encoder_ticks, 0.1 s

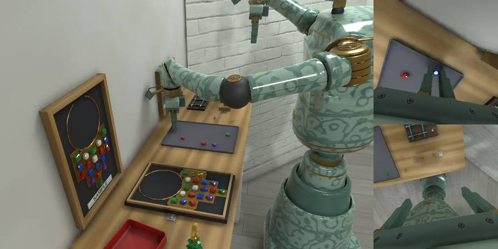R joints 125 32 -79 117 -101 126 -133, 334 -100 300, 0 0 -100, 0 -100 0, 110. L joints 85 24 -79 64 113 -110 89, 598 180 30, -1 0 -100, 25 -97 0, 14. Torso joints 324. Base. Camera 301 1080 558, 23 -84 -49, -97 -25 -4
3474,2407,1150,3376,901,3477,529,110,3017,2316,1146,2775,3339,792,3066,14,324,0,0,2048

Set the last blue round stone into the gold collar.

3474,2406,1150,3376,901,3477,530,110,3032,2360,1146,2830,3371,767,3090,8,324,0,0,2048
